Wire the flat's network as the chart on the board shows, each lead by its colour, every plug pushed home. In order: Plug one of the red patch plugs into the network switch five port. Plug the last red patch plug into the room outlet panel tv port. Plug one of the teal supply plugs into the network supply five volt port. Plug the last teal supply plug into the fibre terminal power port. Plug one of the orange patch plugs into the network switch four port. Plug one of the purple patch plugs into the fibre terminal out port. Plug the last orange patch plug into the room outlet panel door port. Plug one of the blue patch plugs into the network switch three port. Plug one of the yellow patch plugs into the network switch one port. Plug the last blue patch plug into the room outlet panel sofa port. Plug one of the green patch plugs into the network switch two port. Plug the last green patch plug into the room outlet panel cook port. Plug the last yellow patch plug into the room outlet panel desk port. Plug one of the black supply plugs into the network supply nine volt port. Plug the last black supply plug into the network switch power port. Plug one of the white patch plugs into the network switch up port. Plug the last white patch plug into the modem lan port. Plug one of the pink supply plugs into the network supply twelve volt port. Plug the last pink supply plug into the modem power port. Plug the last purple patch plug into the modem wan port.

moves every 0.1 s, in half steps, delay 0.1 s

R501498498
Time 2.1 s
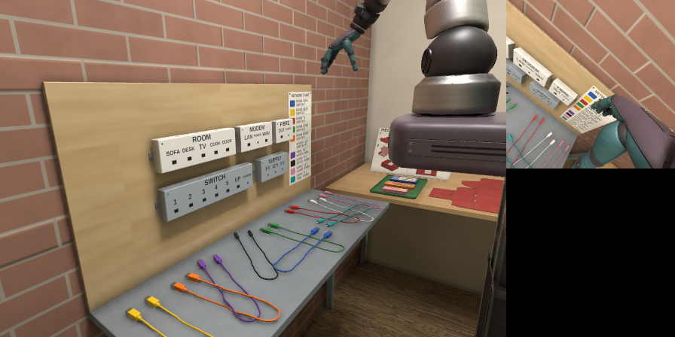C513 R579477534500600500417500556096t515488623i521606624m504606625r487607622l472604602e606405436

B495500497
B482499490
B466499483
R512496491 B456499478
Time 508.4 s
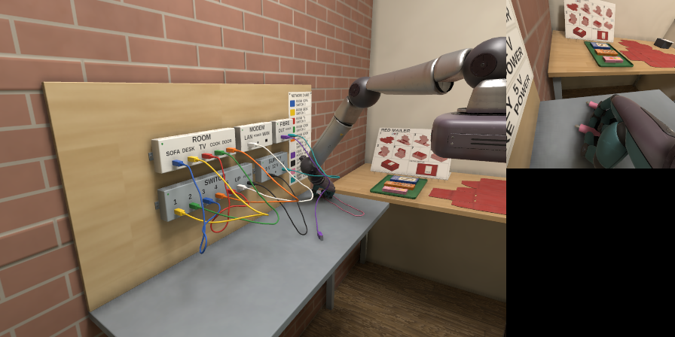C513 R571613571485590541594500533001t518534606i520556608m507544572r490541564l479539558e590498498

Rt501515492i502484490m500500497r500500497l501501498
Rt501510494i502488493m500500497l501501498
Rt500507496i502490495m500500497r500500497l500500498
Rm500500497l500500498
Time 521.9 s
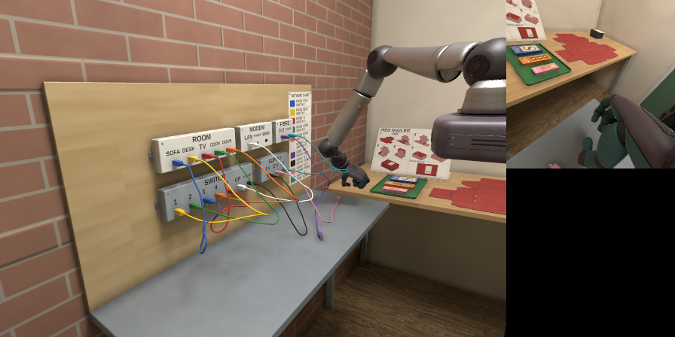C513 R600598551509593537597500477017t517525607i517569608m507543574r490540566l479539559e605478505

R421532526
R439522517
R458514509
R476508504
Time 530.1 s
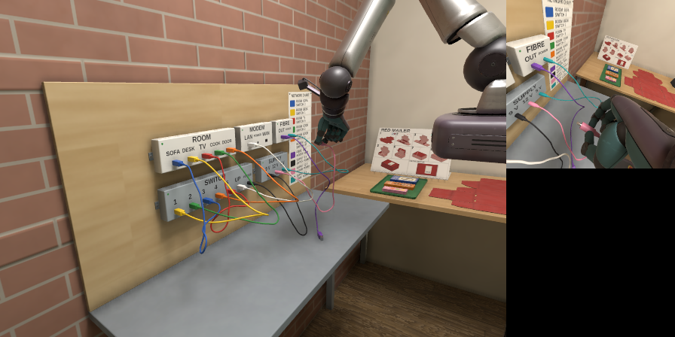C513 R546537481470593523562500579000t518535606i519555609m507545563r490543556l478542551e594419459

R384496551
R397504557
R409508556
R418510554
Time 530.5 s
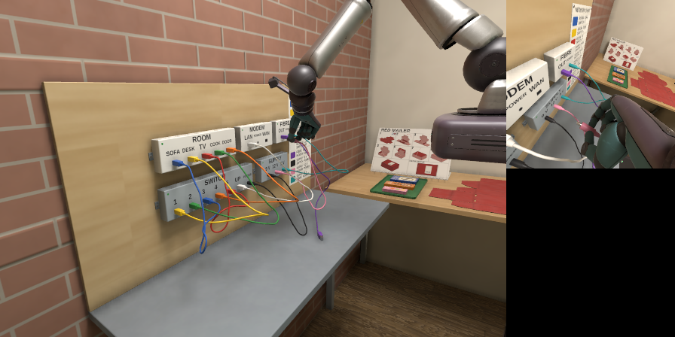C513 R527536489470593523562501579000t518535606i519555609m507545563r490543556l478542551e586426463

R429510550
R439510544t502524484i506476478
R447510536t501520488i505479483m500501499r499500499l500501499
R458508531t501516491i504482486m500501498r499501498l500501498
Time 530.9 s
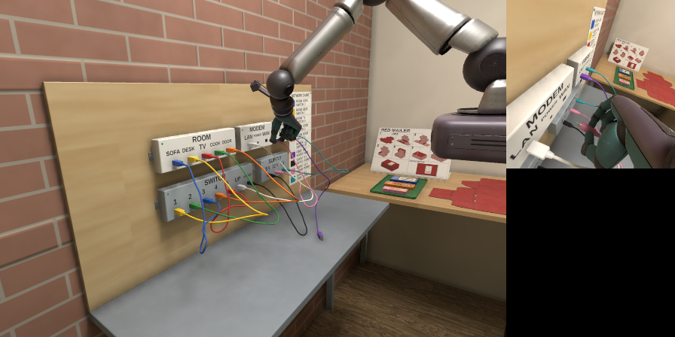C513 R516538496470593523562501579000t518535606i519555609m507545563r490543556l478542551e581433466

R469506523l500501499
R481504515t502518489i505480484m500499500l501500500
Rt501515492i503483487
Rt501512494i503486489
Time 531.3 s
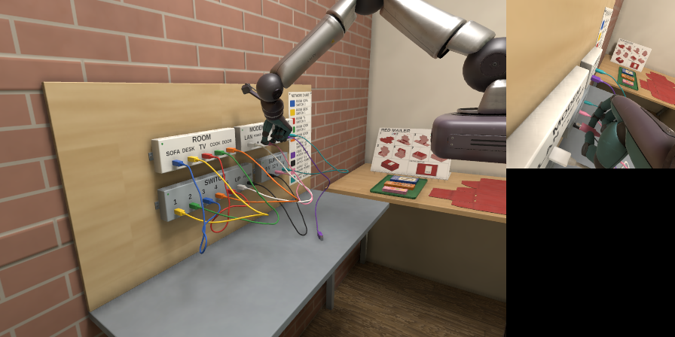C513 R510539500470593523562501579001t518534607i519555609m507545561r489544555l478543550e578436467

Rr500500501
hold
hold
hold
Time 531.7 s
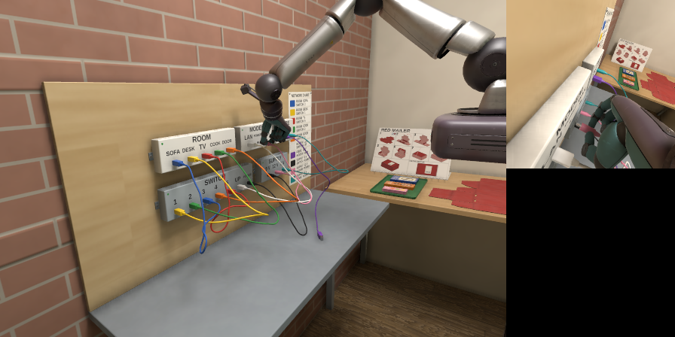C513 R510540500470593523562501579001t517534607i519555609m507545562r490544556l478542550e578436467

hold
R504498502
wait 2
R497496505
R493494510
R490494511
R490496511
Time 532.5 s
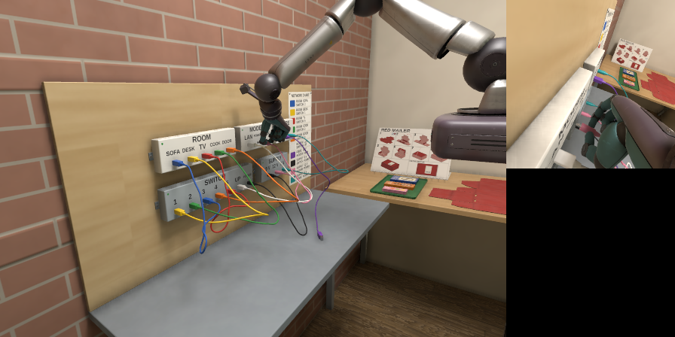C513 R509539501470593523562501579001t517534607i519555609m507545562r490544556l478542550e578437467

R494498508
R497500505
R498498504
hold
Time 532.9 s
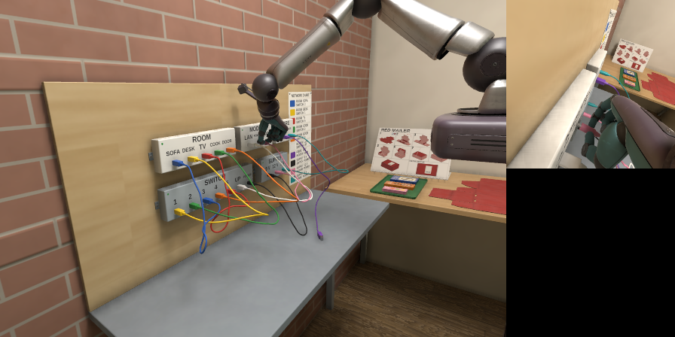C513 R508539502470593523562501579001t517534607i519555609m507545562r490544556l478542550e578437468

Rt502513493i503485488m500500501r500499500l500499501
Rt503516491i504482486
Rt503519489i505480484
Rt503521488i505478482
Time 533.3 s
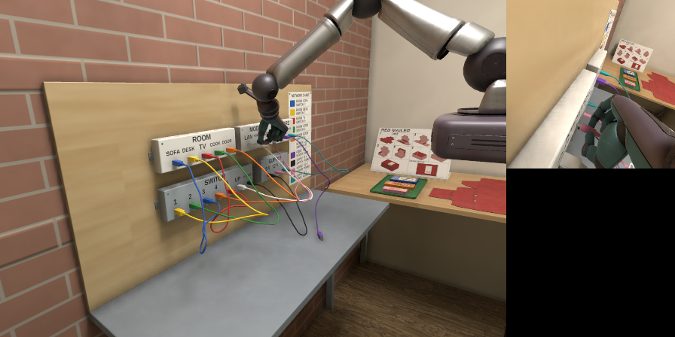C513 R508539502470593523562501579001t517534606i519555609m507545563r490543556l478541551e578438468

R501498503t504524485i506477479
Rt504526483i507475477
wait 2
R504498502
R505498498
R508498497
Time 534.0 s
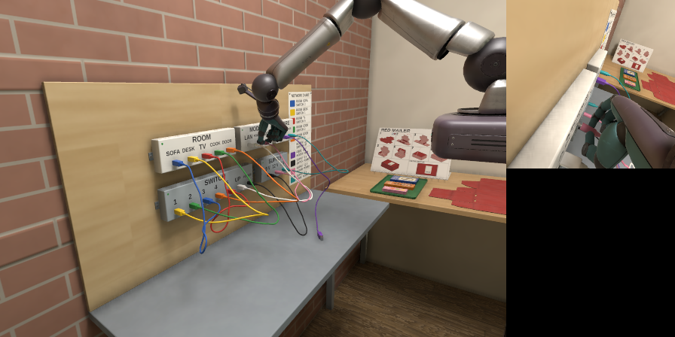C513 R508539502470593523562501579000t517535606i519555609m507545563r490543556l478541551e578438468

R509500495
Rt503522486i506477480m500500499r500501499l501501500
Rt503518490i505480484m500501498r500501498l500501499
Rt502513493i504484488
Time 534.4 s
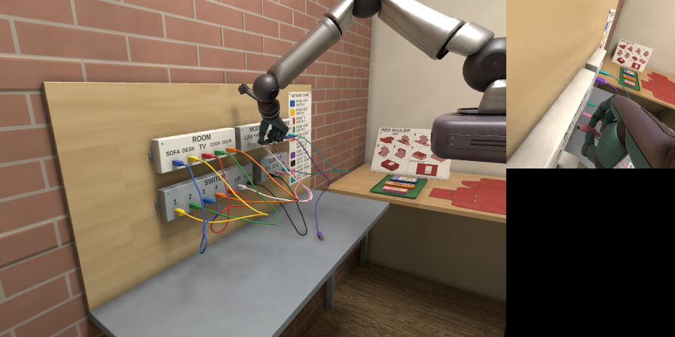C513 R509539502470593523562501579001t517534606i519555609m507545562r490544555l478542550e578437468

Rt501511495i503486490r500500499
Rm500500501l501500500
hold
Rt501512494i503486489r500500501l501500501
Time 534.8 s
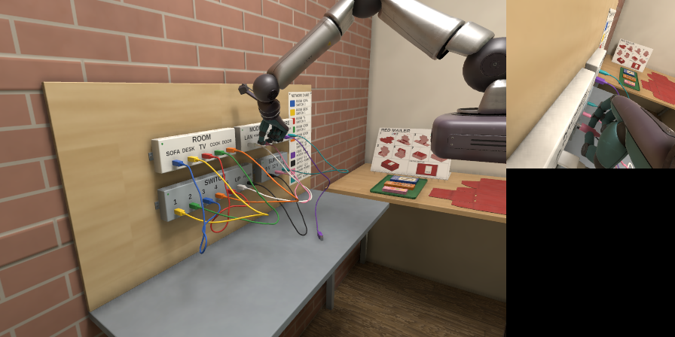C513 R509539502470593523562501579001t518534607i519555609m507546562r490544554l478542550e578437468

hold
hold
hold
hold
hold
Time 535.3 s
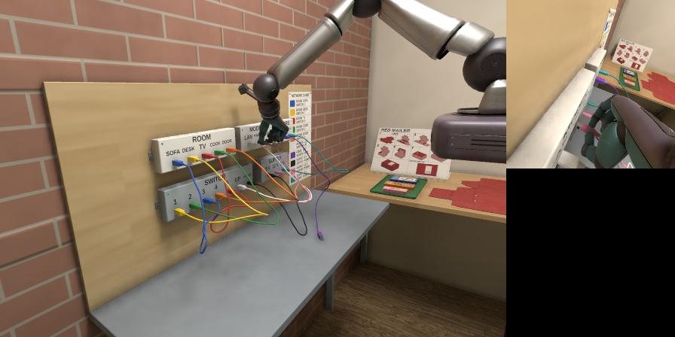C513 R509539502470593523562501579001t518534607i519555609m507546562r490544556l478542551e578437467

R501500498
R500500500
R498500499
R499500502
R499498502
R498498504
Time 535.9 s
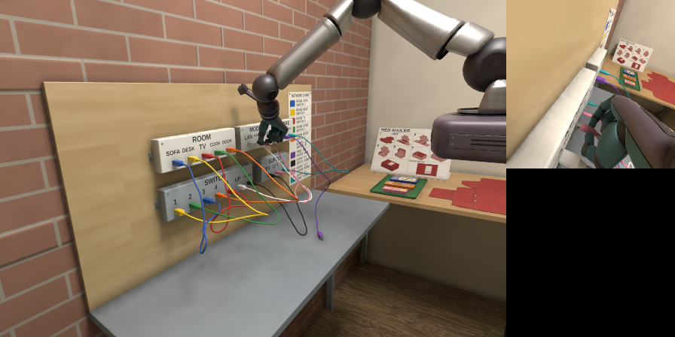C513 R508540502470593523562501579001t518534607i519555609m507546562r490544556l478542551e577438467

hold
R501496503
hold
R502496501
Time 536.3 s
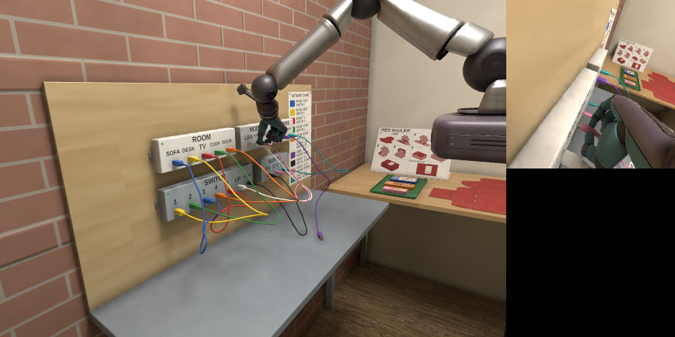C513 R507540502470593523562501579001t518534607i519555609m507546562r490544556l478542551e577438468

Rt502513494i504485488m500499501
Rt502516492i504482486
Rt502519490i505480484
R502498501500498500500t503521487i506478481
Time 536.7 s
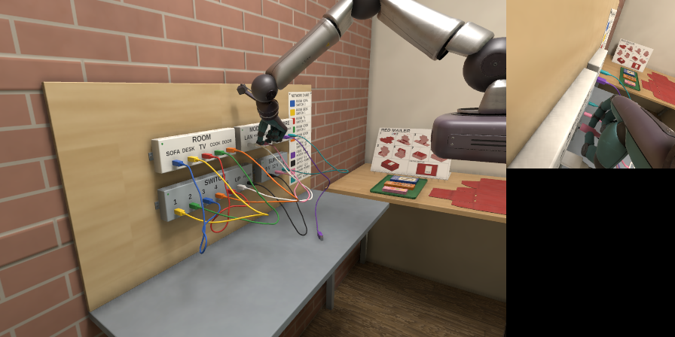C513 R507539502470593523562501579001t517534607i519555609m507545563r490544556l478542551e577438468

Rt503524485i506476478
Rt504526483i507475476
hold
R500496500
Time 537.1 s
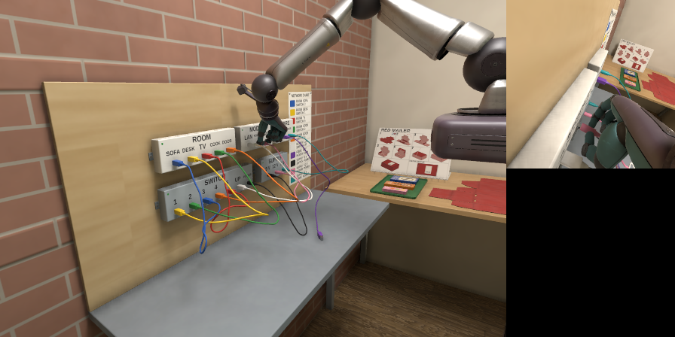C513 R507540502470593522561501579001t517534607i519555609m507545563r490544556l478542551e577438468

R500494500
R499492502
R496490503
R494490504
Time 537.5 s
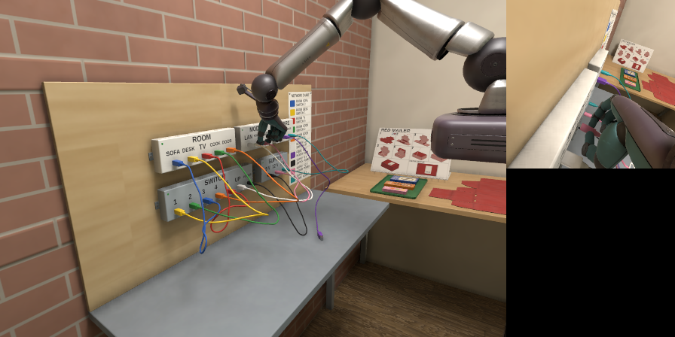C513 R507539502470593522561501579001t517535607i518556609m507545563r490544556l478542551e577438468

R493490505
R491492505
R490494506
hold
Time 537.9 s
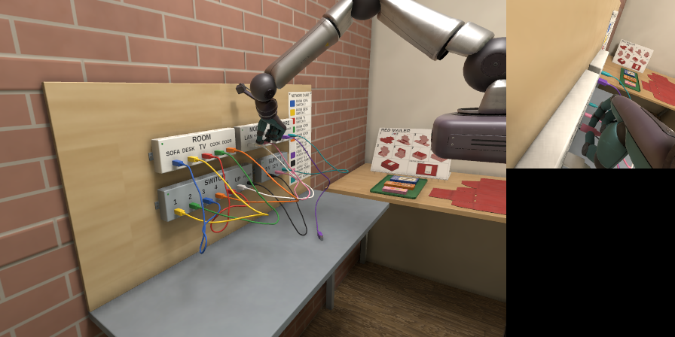C513 R507539503471593522561500579000t517535607i518556609m507545563r490544556l478542551e577438468

hold
hold
hold
hold
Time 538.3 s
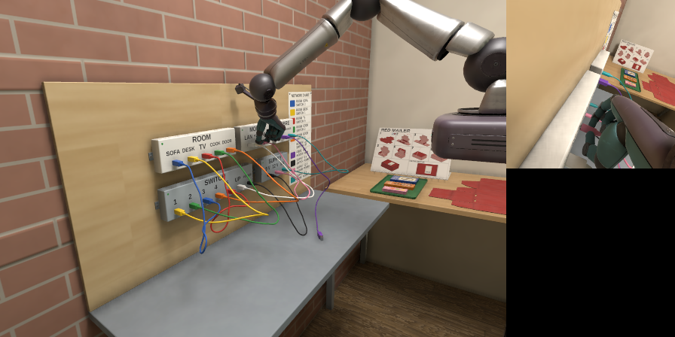C513 R506539503471593522561500579000t516535607i518556609m507545563r490544556l478542551e577439468

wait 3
R495494502
R491494505
R489496504
hold
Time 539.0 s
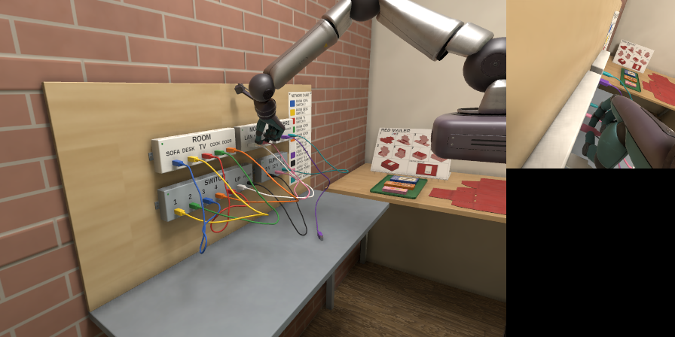C513 R506539504471593522561500579000t516535607i518556609m507545563r490544556l478542551e576439468

R492494503
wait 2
R497494501
R501496498
R504496497
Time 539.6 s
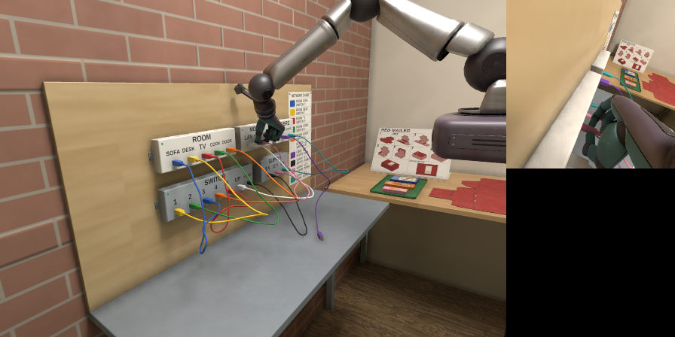C513 R506539504471593522561500579000t516535607i518556609m507545563r490544556l478542551e576439468

R506496496
hold
hold
hold
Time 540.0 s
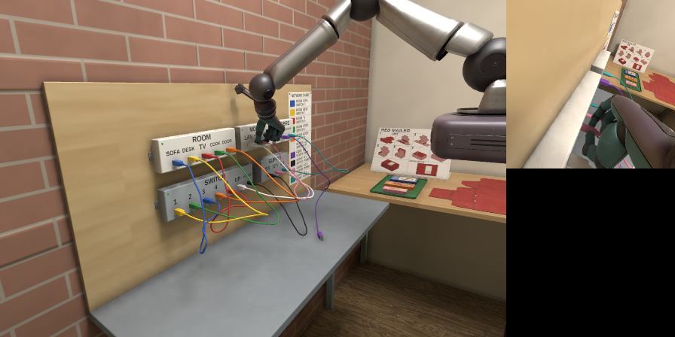C513 R506539504470593523561501579000t517535607i518556609m507545563r490544556l478542551e577439468

R507496495
hold
R507496495
hold
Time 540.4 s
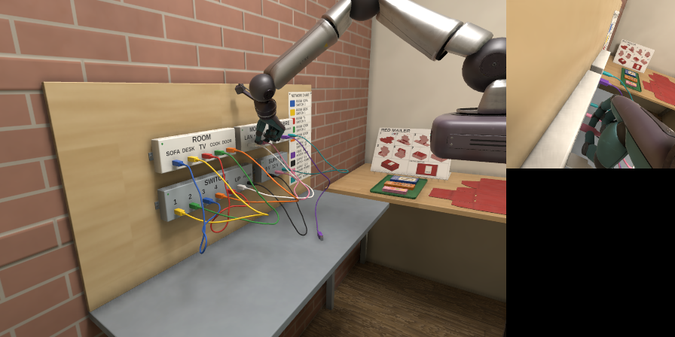C513 R506539503470593522561501579000t518535607i518556609m507545563r490544556l478542551e577438468

hold
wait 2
R502498501
R498498504
R496500503t503524484i507474475
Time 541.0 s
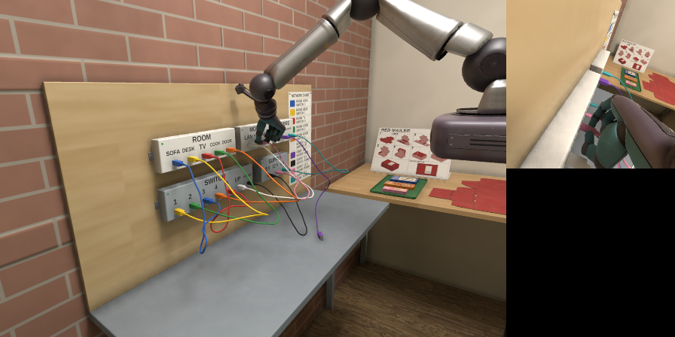C513 R506539503470593522561501579000t518535607i518556609m507545563r490544556l478542551e577439468

R496498503
hold
hold
hold
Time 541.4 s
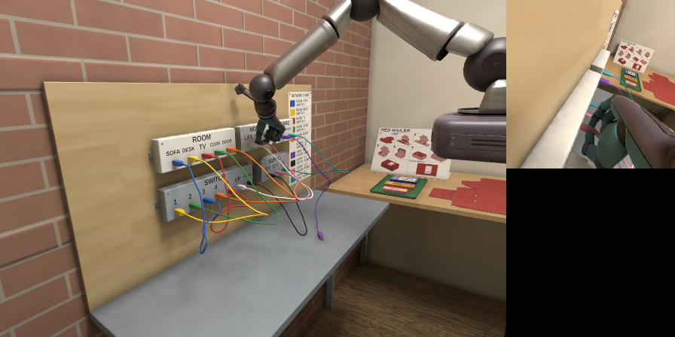C513 R506539503470593522561500579000t517535607i518556609m507545563r490544556l478542551e576439468

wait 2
R502498501500500500500t502514492i504483487
R504498500t500501499i500498499
Rt500498500i500502500
Rt500496500i499504500
Rt500491500i499511499m500499502r500499502l500499501
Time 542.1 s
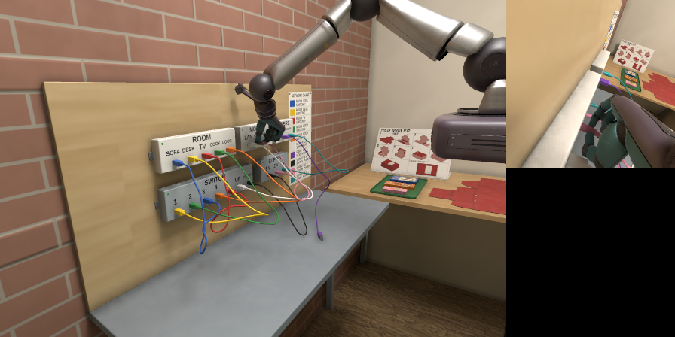C513 R506539503470593522561500579003t517533606i518558609m507545563r490544556l478542551e577439468

R505498498t500488500i499514499m500499506r500499504l500499503
R511488490507500508500t500486501i499509499m500498507r500499505l501498505
R519474480515498516500t500487501i500502500m499499507r500497504l501497504
R531458468521498526500t500488501i500499500m499500505r500498504l501499504
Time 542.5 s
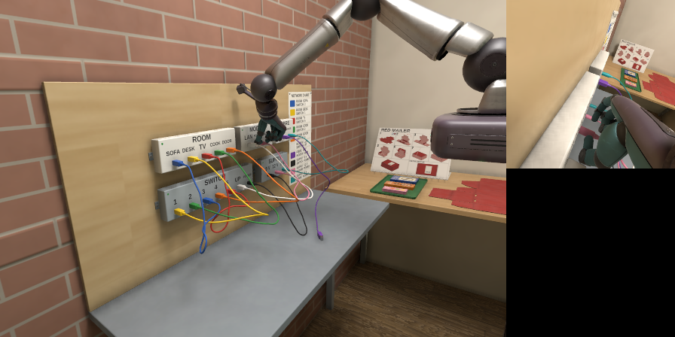C513 R507538504468591525562500579016t518525606i517570608m507543570r490542561l478540555e578437467

R542450458522496528500t499490500m500501504r500500503l501499504
R566454456518494522500t500502500m500501502r500501503l500500503
R583466452509490513500t500507500r500500502l500500502
R603478443504486506500t500507500
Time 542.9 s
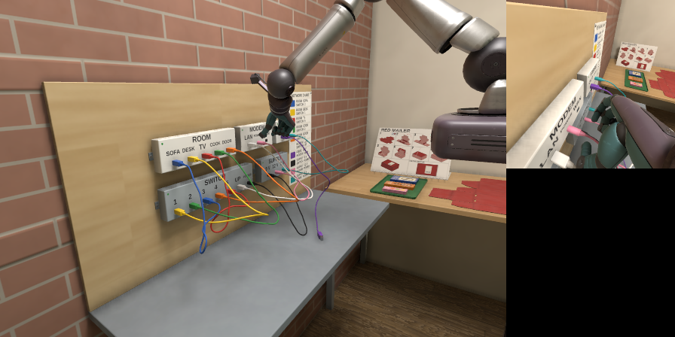C513 R514531497456584533559500581021t517520607i517569608m506544574r490541565l478539559e584426461

R617490437501480503500r500499501
R623502433500472500500
R624512436500462500500e565448476
R609518444500456500500e559460484
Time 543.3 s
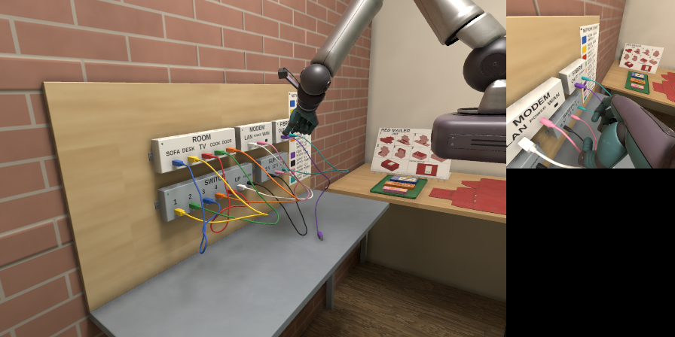C513 R532530487451583527547500588017t517525607i517569608m506544574r490540566l478539560e594416456

R593522454500452500500
R577526460498452499500
R571528463499452497500
R568534466499452497500
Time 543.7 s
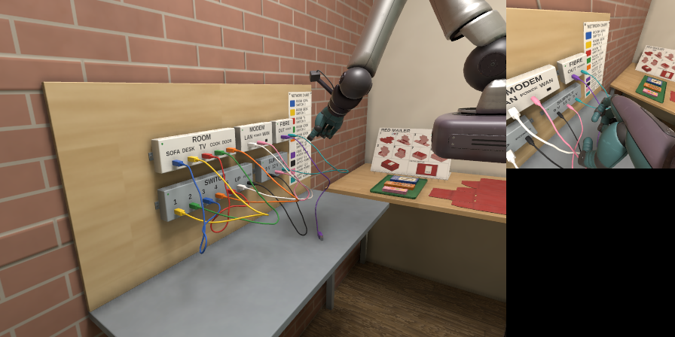C513 R545534480446583514523499597017t517525607i517569608m506544574r490540566l478539560e601413456

R564536469500452500500
R559544471500452500500
R553546472499452502500
R545548475497452501500
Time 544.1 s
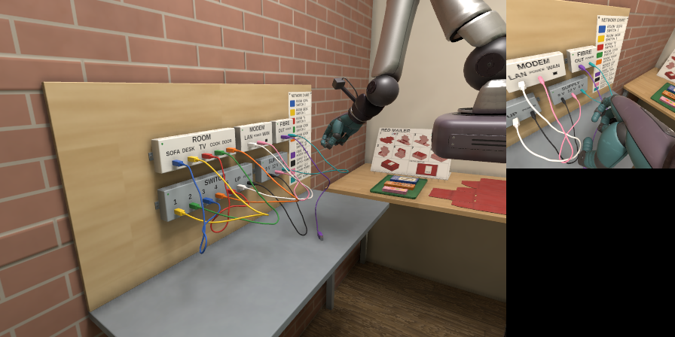C513 R554541475445583500498499600017t517525607i517569608m506544574r490540566l478539560e603415463

R539548479497452501500
R531548482499450502500
R527548486499450502500
R523548489500450500500
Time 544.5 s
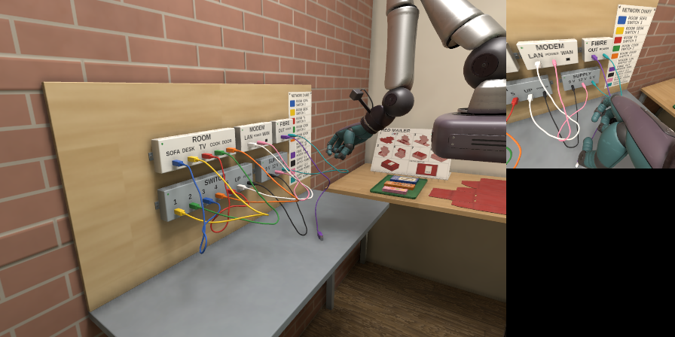C513 R559548472446583485472500596017t517525607i517569608m506544574r490540566l478539560e605423476

R522550491500450500500
R519552493500450500500
R516552494499450502500
R513554495499450502500
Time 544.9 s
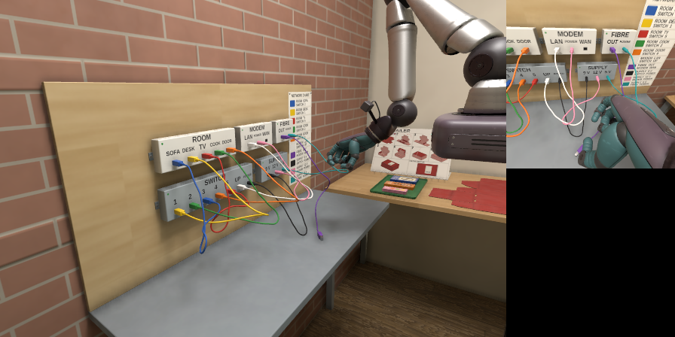C513 R562556470452583471448500586017t517525607i517569608m506544574r490540566l478539560e610432486

R512554497500450500500
R510554498500450500500
R510554498500450500500
R508554497500450500500
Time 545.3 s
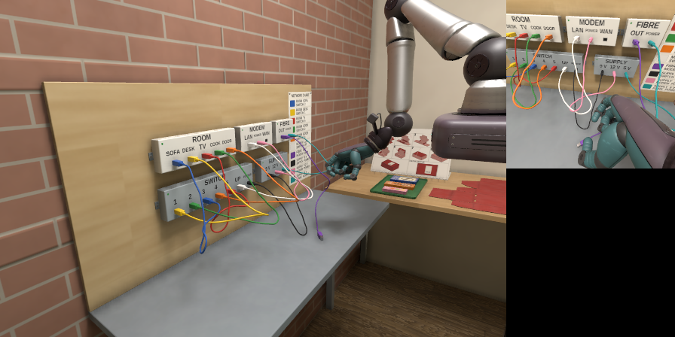C513 R563565469461583459427500569017t517525607i517569608m506544574r490540566l478539560e614440494

R507554499500452500500
R506556501500452500500
R504556502500452500500
R501556503500450500500
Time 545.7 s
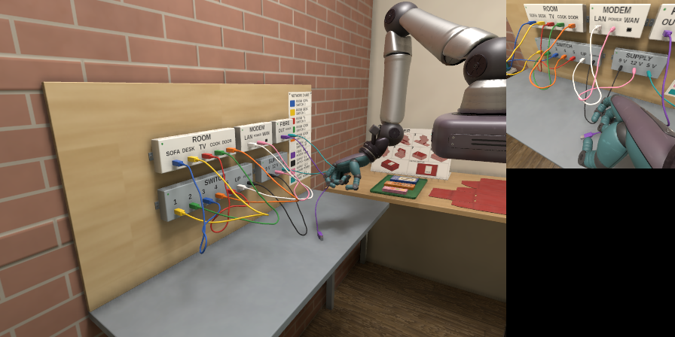C513 R565574469473583451412500548017t517525607i517569608m506544574r490540566l478539560e616448499

R496556505502450501500
R492562507502450501500
R487570509500454500500
R477582516501466498500
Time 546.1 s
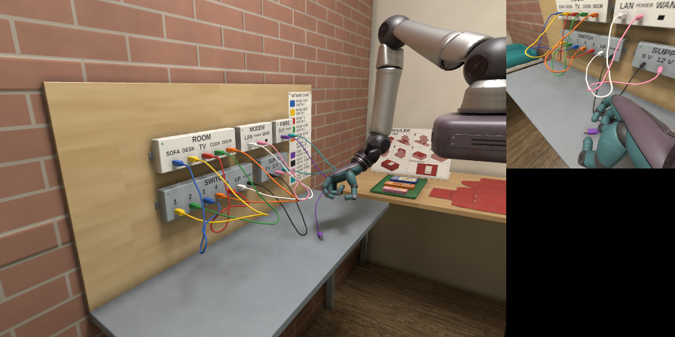C513 R564583470486583446403499523017t517525607i517569608m506544574r490540566l478539560e611456502

R468588520
R462586524e463588511
R459578525
R465560521
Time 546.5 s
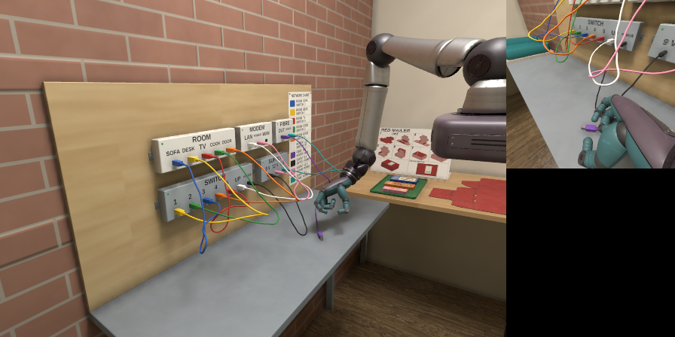C513 R559597474492583445401500515017t517525607i517569608m506544574r490540566l478539560e604469503

R472544516
hold
hold
hold
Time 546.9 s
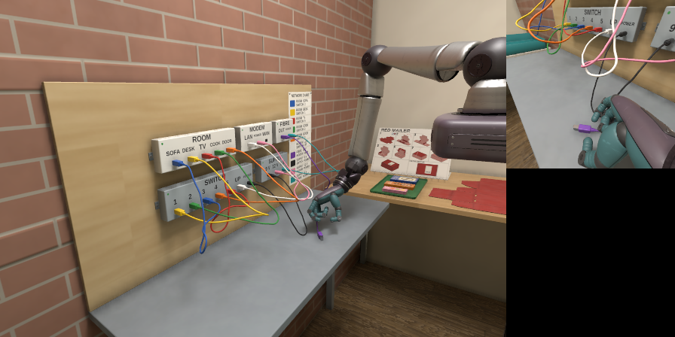C513 R555602476492583445401500515017t517525607i517569608m506544574r490540566l478539560e602475503

hold
hold
R501500498
hold
R499500497
R499500497
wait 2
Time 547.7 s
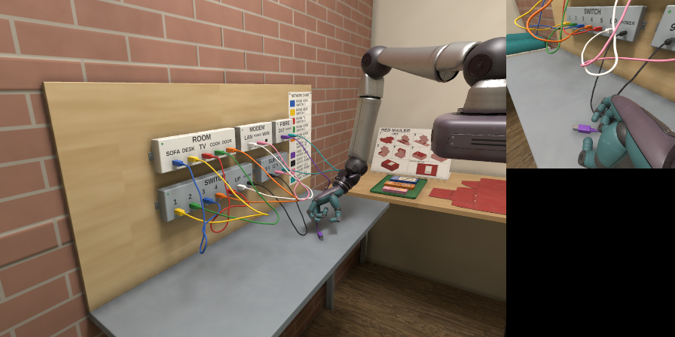C513 R555602476492583445401500515017t517525607i517569608m506544574r490540566l478539560e601475503

hold
R489514490499494502500
R479528483499486502500
R472542480499482502500
R476546482500480500500
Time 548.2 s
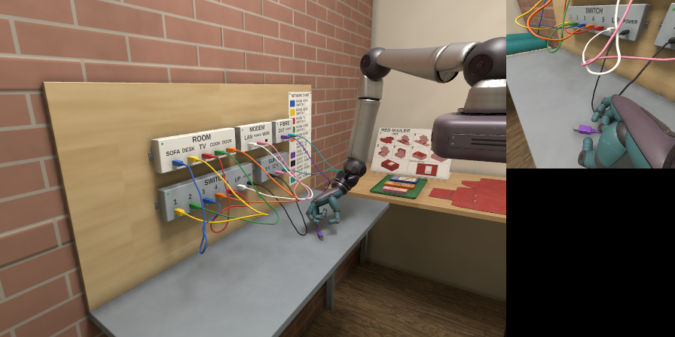C513 R553605475493583444401499511017t517525607i517569608m506544574r490540566l478539560e598479502

R482544487
R491538491
hold
R501512498
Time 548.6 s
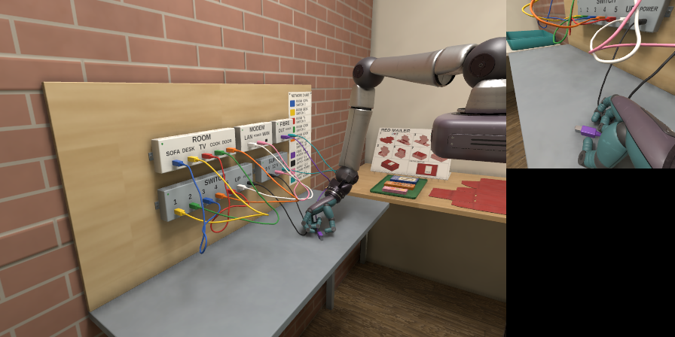C513 R550612473498583444400500504017t517525607i517569608m506544574r490540566l478539560e594485501

hold
hold
hold
hold
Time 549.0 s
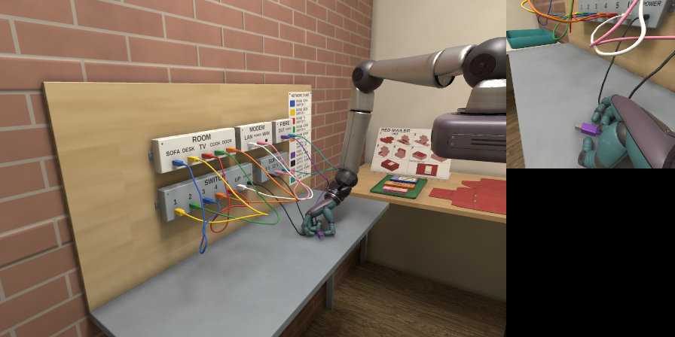C513 R550613473498583444400500504017t517525607i517569608m506544574r490540566l478539560e594485501

hold
Rt500503500i500495500
hold
Rt500503500i500495500
Rt501503500i501495500
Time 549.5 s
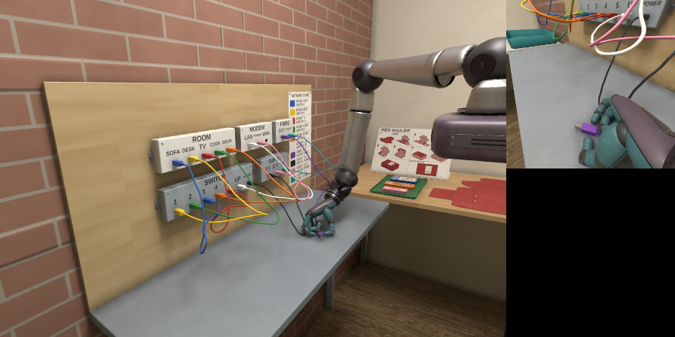C513 R550613473498583444400500504012t517527607i517565608m506544574r490540566l478539560e594485501

Ri501495500
Rt500503500i501494500
Rt500503500i501494500
Rt500503500i501494500
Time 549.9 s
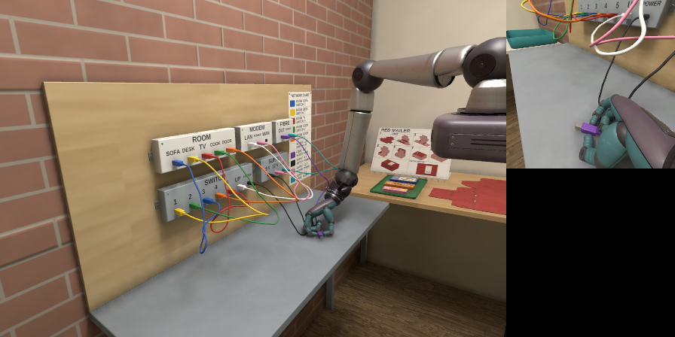C513 R550613473498583444400500504006t518531607i518559608m506544574r490540566l478539560e594485501

Rt500503500i500494500
Rt500505497i500494496
Rt502517491i503484489m500500497r500500498l501500498
Rt504526483i506476480r500500497
